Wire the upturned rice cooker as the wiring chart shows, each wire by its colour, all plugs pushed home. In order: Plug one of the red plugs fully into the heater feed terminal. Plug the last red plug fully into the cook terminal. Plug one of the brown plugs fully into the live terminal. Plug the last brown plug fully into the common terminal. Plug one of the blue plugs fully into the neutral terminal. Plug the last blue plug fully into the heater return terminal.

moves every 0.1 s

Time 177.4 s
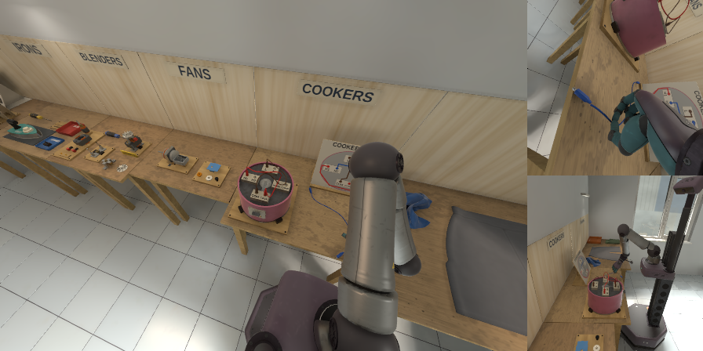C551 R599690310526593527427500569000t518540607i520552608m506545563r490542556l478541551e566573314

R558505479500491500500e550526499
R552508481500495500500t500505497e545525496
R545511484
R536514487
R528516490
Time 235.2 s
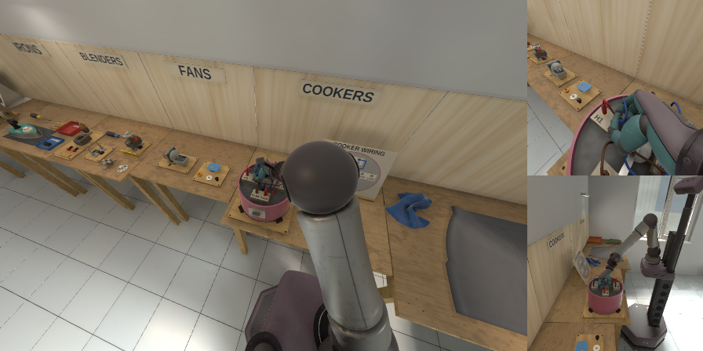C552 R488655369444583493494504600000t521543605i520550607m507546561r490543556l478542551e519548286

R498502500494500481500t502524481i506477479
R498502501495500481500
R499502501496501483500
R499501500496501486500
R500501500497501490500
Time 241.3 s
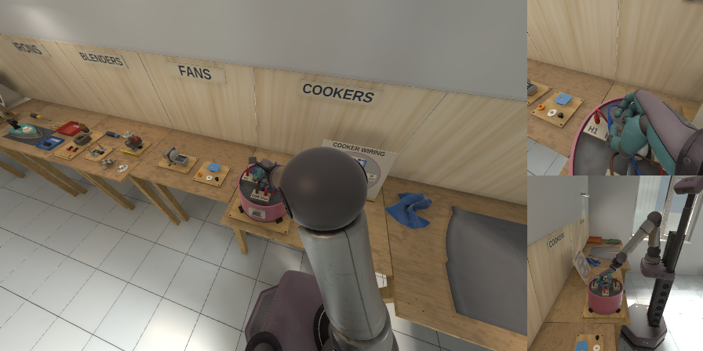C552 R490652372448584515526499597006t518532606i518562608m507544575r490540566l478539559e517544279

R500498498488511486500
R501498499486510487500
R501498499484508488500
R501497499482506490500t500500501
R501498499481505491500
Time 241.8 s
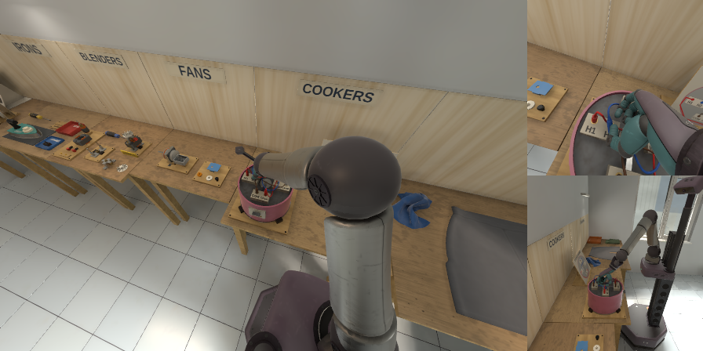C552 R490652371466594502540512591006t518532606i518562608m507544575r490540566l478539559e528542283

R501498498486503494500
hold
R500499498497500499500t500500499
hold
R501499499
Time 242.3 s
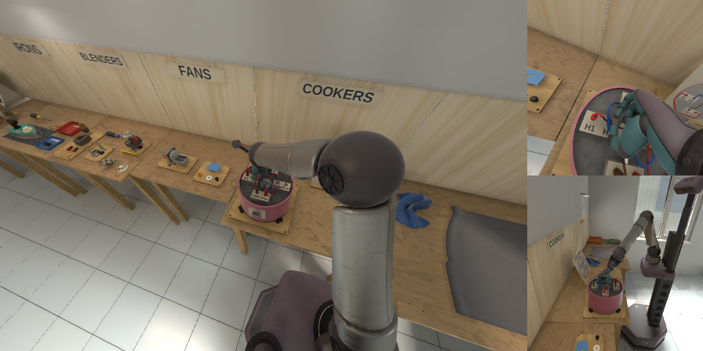C552 R490652371471595491543521588006t517532606i518562608m507544575r490540566l478539559e531544287

hold
hold
hold
R500500498499502502500t500497500i499503500
R500500497498504503500
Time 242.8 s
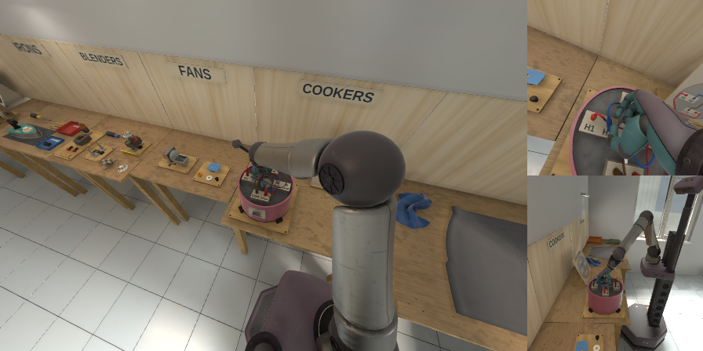C552 R490652371471595491543522588006t517532606i518562608m507544575r490540566l478539559e531544287

R500500497497505504500
R499500497497505505500i500501500
R497502499
R494504500499502502500t500505500i501495500
R494504501
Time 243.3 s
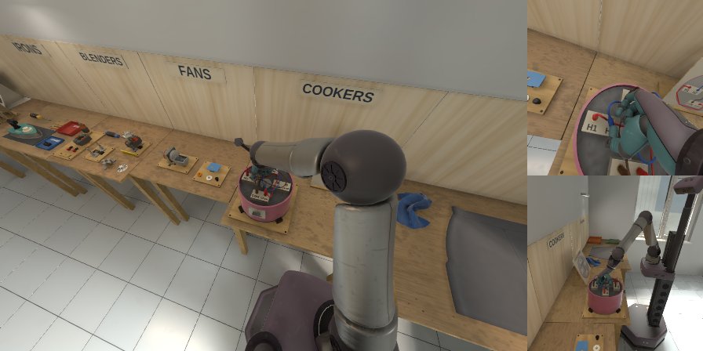C552 R489653370465593490547527584009t517530606i518564608m507544575r490540566l478539559e532545289

Ri500495500
R498500500500500500500i500495500
Ri500495500
Rt500501500i501495500
Rt500498500i500499499
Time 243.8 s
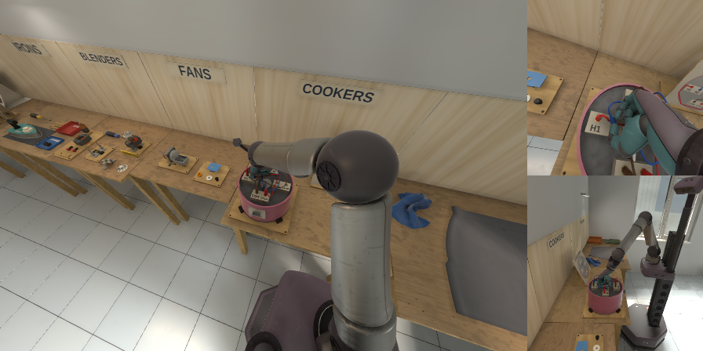C552 R488653371465593489547527584001t517534606i518557609m507544575r490540566l478539559e531545289

R500500499t501505498i501494497m500500498r500500499l501500499
Rt501510495i502490494m500500497r500500497l501500497
Rt502513493i503488493m500500497
Ri502489493m500500497r500500497
Rt501509496i501493496m500500497r500500497l501501497
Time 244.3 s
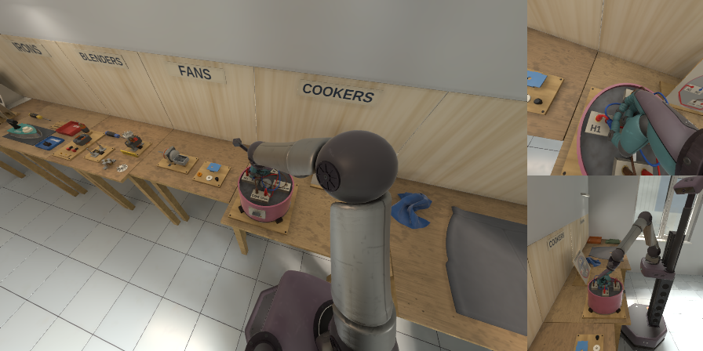C552 R488654371465593489547527584000t518539604i520550605m507544571r490540563l479539556e531546290

Rm500500497
Rt499501503i499499503m499500504r500500504l500500504
Rt499502502i498499502
Rt500503502i499498501
Rt500505500i500496499m500500502
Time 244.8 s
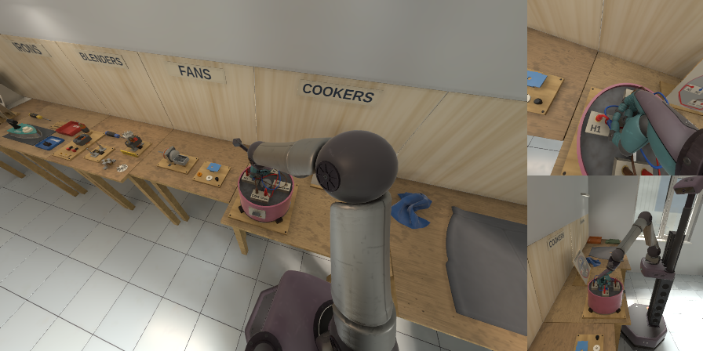C552 R488654371465593489547527584000t517540607i519551608m506543574r490540566l479539559e531546290

Rt500506499
Rt500506499i500496498
Rt501505498i500498498
Rt502507495i502493495m500500498r500500499l500500499
Rt503512491i503488491m500500497r500500497l500500497
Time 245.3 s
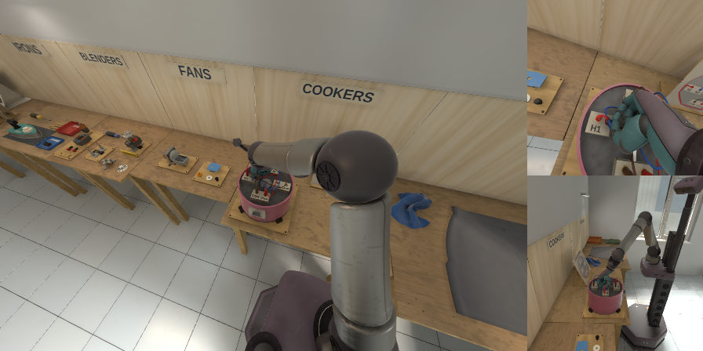C552 R488654371465593489547527584000t517542608i520552609m506543574r490540566l479539560e531546290

Rt503515489i502485489l501500497
Rm500500497r500500497
Rm500500497r500500497l501501497
Rm500500497
Rm500500497r500500497
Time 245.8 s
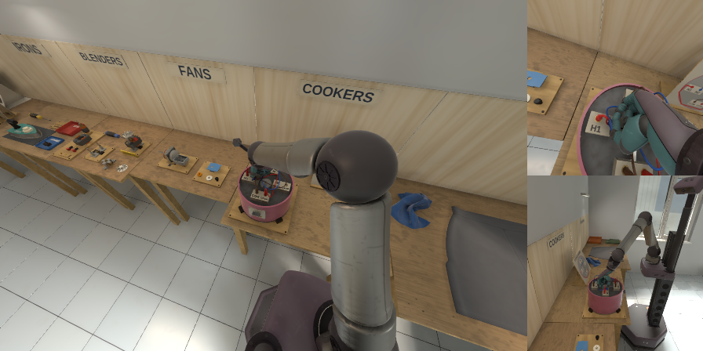C552 R488654371465593489547527584000t516543606i520551608m506543569r490540561l479540555e531546290

Rm500500497r500500497l500500498
Rt503509495i501492495m500500497l500500498
Rt502505497i501496497m500500497r500501497l500500498
Rt502501499i500499499m500500497r500501497l500501498
Rt501500498i499500499m500501499r500502499l500501499
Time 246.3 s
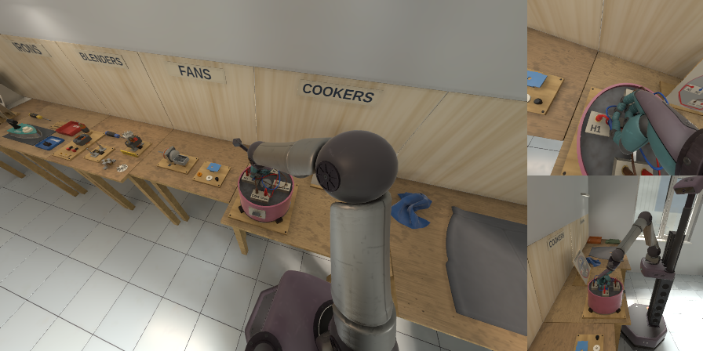C552 R488654371465593489547527584000t516542607i520552608m506544565r490541557l479540552e531546290

Rt501501498i500499499m500501502r500501502l500501501
Rm500500503l500500502
Rm500500503r500500503l500499502
Ri500499499l500499502
hold
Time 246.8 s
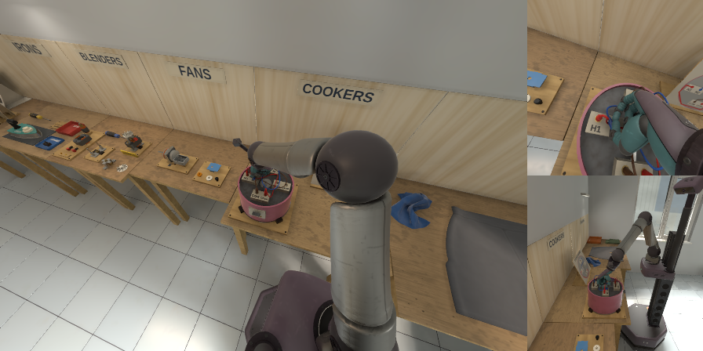C552 R488654371465593489547527584000t517541606i520552608m506544567r490542560l478540554e531546290

hold
hold
hold
hold
hold
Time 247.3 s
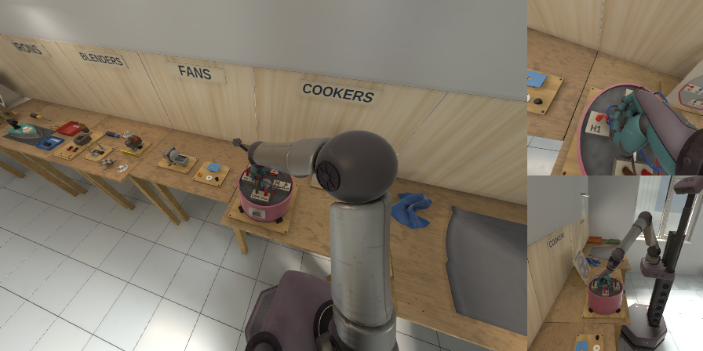C552 R488654371465593489547527584000t517541606i520552607m506544568r490542560l478540555e531546290

hold
R500496498497504496500
R500493498495508491500t501501499m500500501
R499492497493511486500t501498500i500502500m500499502r500499501l501500501
R498494497492513484500t500491502i499509501m500499505r499500502l501499503
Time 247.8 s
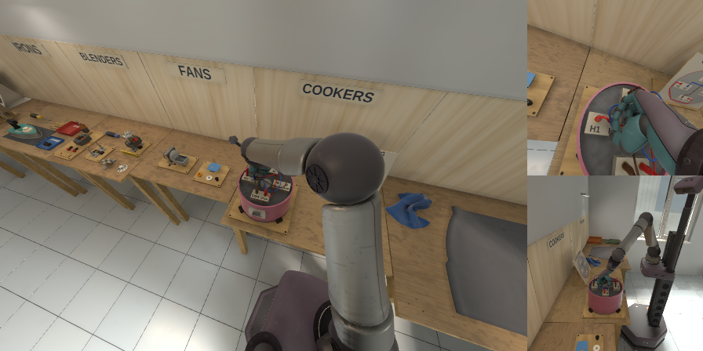C552 R488652370474596487557526578000t517540606i520553607m506544569r490541561l479540555e527547290

R499495497492513483500t500488502i498513501m500500506r499501503l501498503
R499496497492514483500t500489502r500501503l500499503
R499496497492514484500t500494499r500500502
R498497497491514484500t500498499i499501500
R499498497491513484500t500500499r500499501l500501501
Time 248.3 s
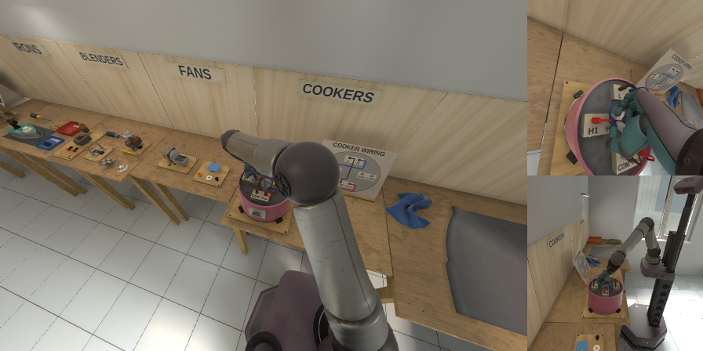C552 R488651370493597478576519562011t517528606i518565608m506544574r490542564l479539559e517554294

R499499497491513483500
R499499497492513483500r500499501
R499499497492514483500t501501500i500499500r500499501
R499500497492513484500
R499500497492512485500
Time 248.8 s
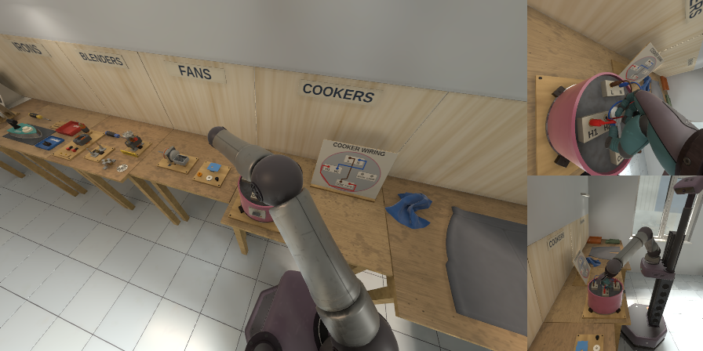C551 R491649369511594467590505544010t518529606i518565608m506544574r490540566l478539559e508566301

R499500497494509489500
R500500498
hold
R501500498499501499500
hold
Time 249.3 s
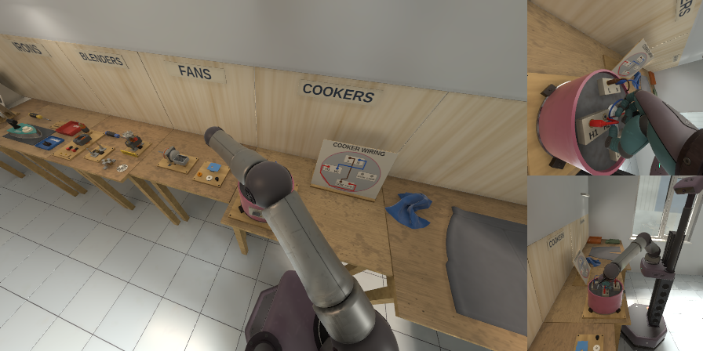C551 R491649369515591462593500538010t518530606i518564608m506544574r490540566l478539559e504575304

hold
hold
R503500498502494504500
R505501497504489509500e516470490
R507501497506485513500
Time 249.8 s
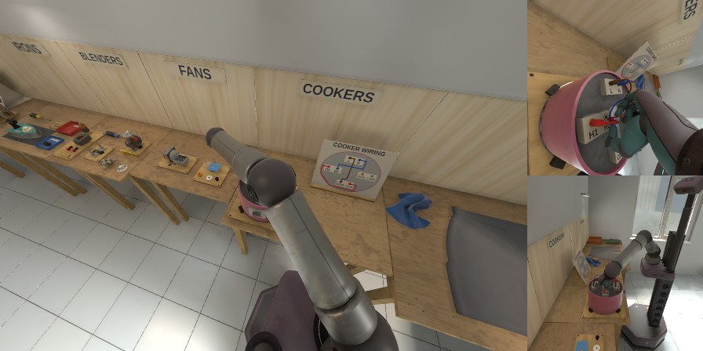C551 R492650368513593465590504544010t518530606i518564608m506544574r490540566l478539559e506571302

R507502496507485513500
R504504497506486512500
R502505497505489509500
R500505499
R500505499
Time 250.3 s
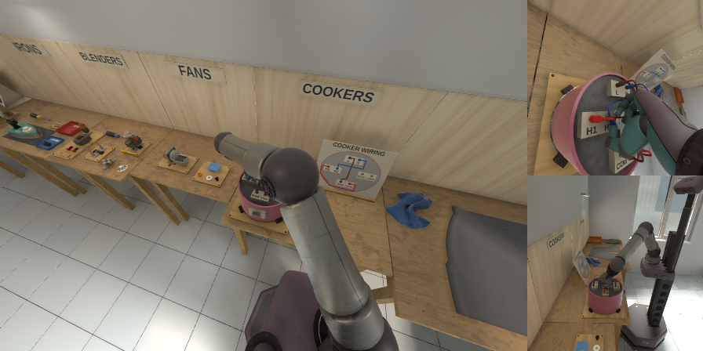C551 R492652369505596472580512558010t518530606i518564608m506544574r490540566l478539559e513559298

R499504500501499501500
R499503500
hold
hold
hold
R500500500
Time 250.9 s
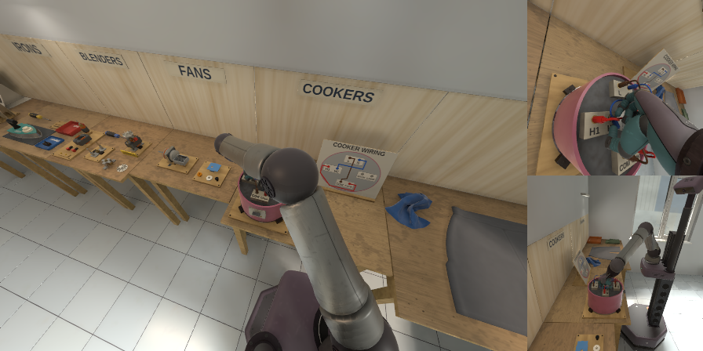C551 R492653369505596473580512559010t518530606i518564608m506544574r490540566l478539559e513559298

R499500501
hold
R499500500
R500500499
hold
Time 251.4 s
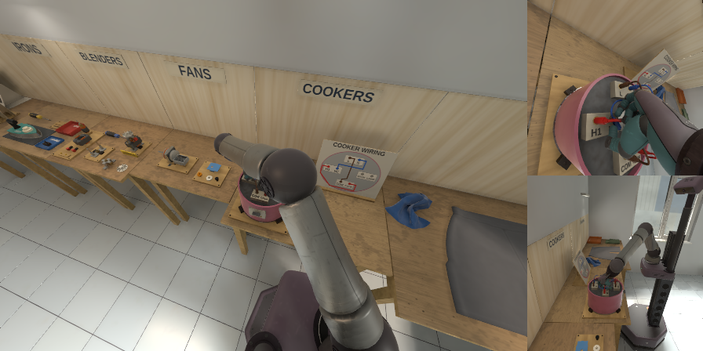C551 R492654370505596473580512559010t518530606i518564608m506544574r490540566l478539559e513560298

hold
Rt500504500i501494500
hold
Rt500504500
Ri501494500
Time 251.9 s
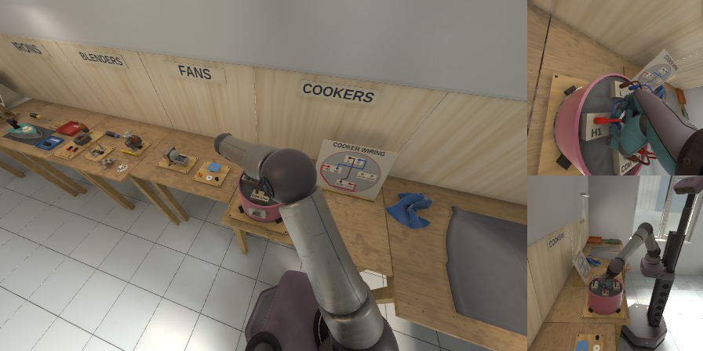C551 R492654370505596473580512559004t518533607i519559608m506544574r490540566l478539559e513560298

Rt499502500i500494500
Rt500499500i500499499
Rt501505497i501494496m500500499r500500499l501500499
Rt501512494i502489493m500500497r500500497l501500497
Rt502515492i503485491
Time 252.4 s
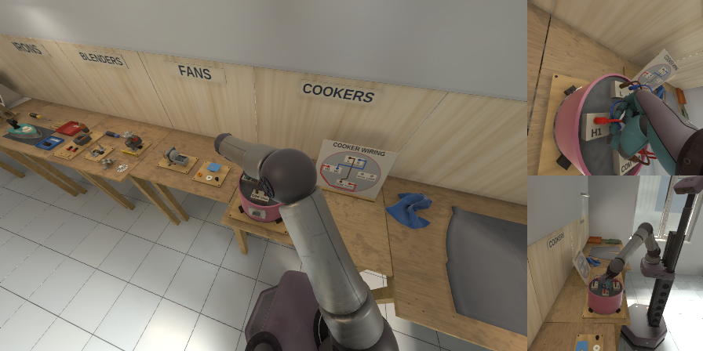C551 R492654370505596473580512559000t518534606i519556608m506544573r490540565l479539558e513560298

Rm500500497r500500497
Rm500500497r500500497l500500498
Rm500500497l500500498
Rm500500497r500500497l500501498
Rm500500497r500501497l501501498
